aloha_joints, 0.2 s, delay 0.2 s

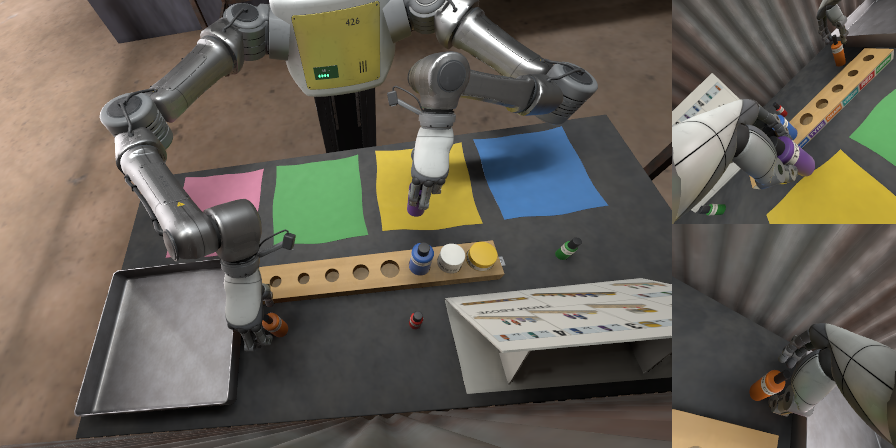R joints 84 52 -72 71 -114 67 -129, 789 -217 101, 0 0 -100, 98 -17 0, 55, tips 13 15 134, 25 86 136, 6 86 136, -11 43 71. L joints 61 52 -42 136 56 -99 69, 564 131 156, 0 0 -100, -97 23 0, 33, tips 14 -24 134, 26 -74 136, 7 -73 135, -11 -46 60. Torso joints 637. Base. Camera 964 -6 759, -50 -7 -86, 7 99 -12
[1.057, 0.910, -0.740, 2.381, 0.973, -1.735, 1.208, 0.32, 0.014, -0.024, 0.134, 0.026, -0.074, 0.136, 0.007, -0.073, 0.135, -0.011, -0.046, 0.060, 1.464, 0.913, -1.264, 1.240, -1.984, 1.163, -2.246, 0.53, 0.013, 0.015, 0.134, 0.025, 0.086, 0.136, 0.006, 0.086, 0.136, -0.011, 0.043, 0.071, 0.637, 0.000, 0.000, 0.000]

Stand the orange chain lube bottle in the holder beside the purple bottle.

[1.147, 0.764, -0.824, 2.208, 0.910, -1.704, 1.167, 0.18, 0.018, -0.043, 0.130, 0.024, -0.064, 0.133, 0.007, -0.065, 0.133, -0.011, -0.045, 0.061, 1.431, 0.902, -1.278, 1.246, -2.014, 1.128, -2.218, 0.51, 0.013, 0.016, 0.134, 0.025, 0.085, 0.136, 0.007, 0.085, 0.135, -0.011, 0.043, 0.071, 0.637, 0.000, 0.000, 0.000]
